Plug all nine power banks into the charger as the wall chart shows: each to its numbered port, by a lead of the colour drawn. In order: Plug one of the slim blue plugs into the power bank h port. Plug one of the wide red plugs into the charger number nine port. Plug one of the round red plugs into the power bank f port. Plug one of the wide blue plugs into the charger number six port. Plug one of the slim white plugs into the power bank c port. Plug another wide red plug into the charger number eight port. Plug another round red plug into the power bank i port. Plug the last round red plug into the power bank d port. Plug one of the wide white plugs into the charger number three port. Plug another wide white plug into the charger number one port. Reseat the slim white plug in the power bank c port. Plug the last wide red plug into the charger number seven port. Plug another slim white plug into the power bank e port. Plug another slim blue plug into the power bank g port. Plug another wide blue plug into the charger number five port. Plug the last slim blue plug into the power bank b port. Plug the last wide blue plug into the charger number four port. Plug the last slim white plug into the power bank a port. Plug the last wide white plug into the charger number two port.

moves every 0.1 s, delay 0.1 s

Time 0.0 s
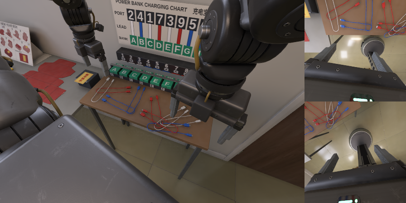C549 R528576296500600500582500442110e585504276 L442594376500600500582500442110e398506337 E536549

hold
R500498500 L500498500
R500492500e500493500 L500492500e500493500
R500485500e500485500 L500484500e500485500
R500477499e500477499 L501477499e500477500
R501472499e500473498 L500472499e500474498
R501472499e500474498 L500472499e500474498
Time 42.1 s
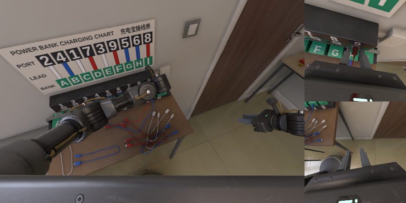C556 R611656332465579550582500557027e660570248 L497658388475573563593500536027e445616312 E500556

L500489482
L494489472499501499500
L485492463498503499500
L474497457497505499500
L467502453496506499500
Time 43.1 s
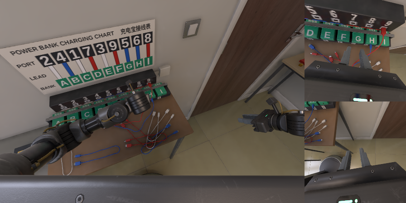C556 R611656331465579550582500557027e660570248 L478655355485579559597500525027e417630293 E500556

L448505466496506500500
L448505467496506499500
L449504467496506499500
L450504467495506500500e475506438
L449504467496505501500e481504438
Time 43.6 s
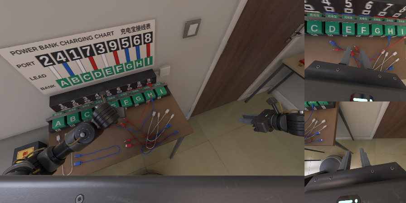C556 R611656331465579550582500557027e660570248 L454657338493584554599499515027e399637266 E500556

L449504468496505501500e491504438
L449505468496505500500e501505442
L448504468495506500500
L447505467495506501500
L447505467495506501500
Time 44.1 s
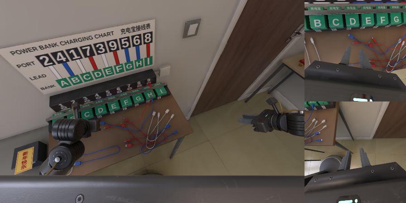C556 R611656332465579550582500557027e660570248 L430659322499588548600499505027e397640237 E500556

L449506466496505501500
L451505466496505501500e512500474
L455505467495505502500e520503475
L464505472495504501500e525505482
L475504479e519505488
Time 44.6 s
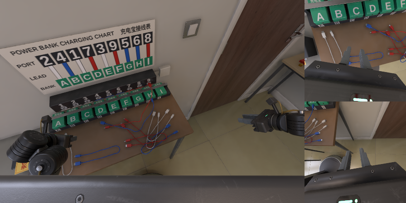C556 R611656332465579550582500557027e660570248 L406660306503591542600499494027e404641223 E500556

L488502490498501501500e510502494
Le503501498
hold
hold
B500500501
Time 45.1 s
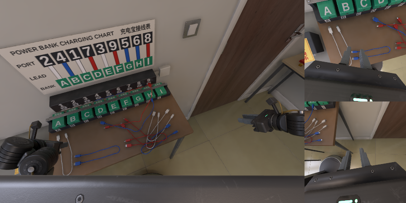C556 R611656331465579550582500557027e660570248 L400661300503592539600500492027e409642220 E500556

B500500509
B500500524
R499500501 L499501500 B500500543
L498501500 B500500557
L498501499 B500500567
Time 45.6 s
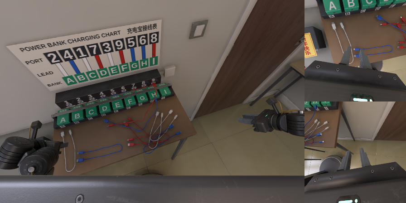C556 R611656332465579550582500557027e659570252 L399661300503592539600500492027e408642218 E500556

R498499501 L499500499500499500500 B500500572
B500500570
B500500564
B500500552
B500500537
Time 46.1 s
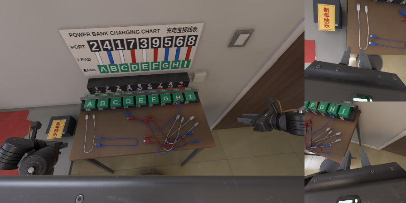C556 R611656332465579550582500557027e660570248 L399661300503592539600500493027e409642220 E500556

R501500499 B500500519
L501500501
R502500498 L501500501500501500500
hold
L500500500
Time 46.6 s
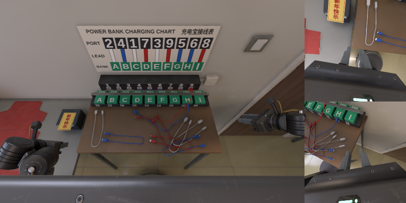C556 R611656332465579550582500557027e660570248 L400661300503592539600500492027e409642220 E500556

hold
hold
hold
R487502502499497500495
R473505504499495499500
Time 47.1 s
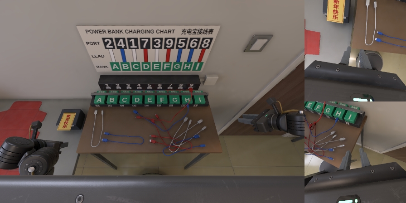C556 R611656331465579550582500557027e660571248 L400661300503592539600500492027e409642220 E500556

R456508508498492498500
R448510509497490497500
R441511509497488497500
R441511508497489497500
R440511506497489497500
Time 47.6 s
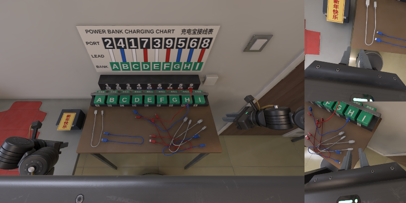C556 R588660335460582541572500569022e651593259 L400661300503592539600500492027e409642220 E500556

R440511505497489497500
R441511504497488497500
R440512504497488497500
R441511504497489497500
R441511503498489497500
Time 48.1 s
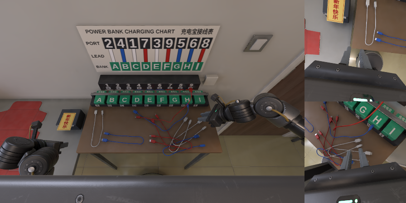C556 R559666337458586530557500582022e633610279 L400661300503592539600500492027e409642220 E500556

R440511503498489497500
R441511503498489496500
R441510503498489496500e452506541
R440511503498488496500e451500542
R441511504498489496500e449499537
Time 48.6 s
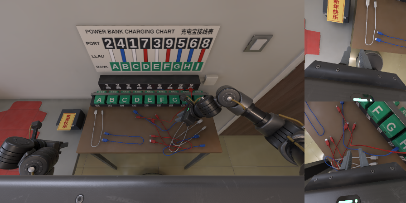C556 R529672339458589519541500591022e609616299 L400661300503592539600500492027e409642220 E500556

R442511505499489496500
R442510508499489497500
R444510513499489496500
R447509520499489496500
R450509524499489496500
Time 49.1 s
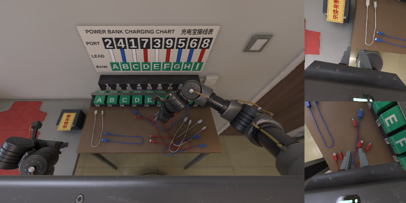C556 R504677342461592510524500597022e587616310 L400662300503592539600500492027e409642220 E500556

R459508524500491497500
R468505519500493498500
R483503511
R494500505
hold
